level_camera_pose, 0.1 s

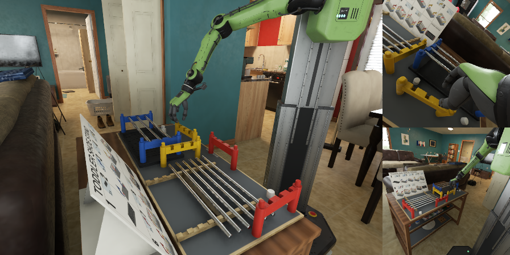R -50 304 958, 5 100 5, -83 7 -55, 29, tips 15 25 125, 24 68 126, 7 69 126, -10 40 66. Base. Camera 441, 1 34 94, 100 -3 0
R488576490505600505417507445029t500500500i500500500m500500500r500500500 B500500500

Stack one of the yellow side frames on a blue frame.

R492579491506600504418507443029t500499500
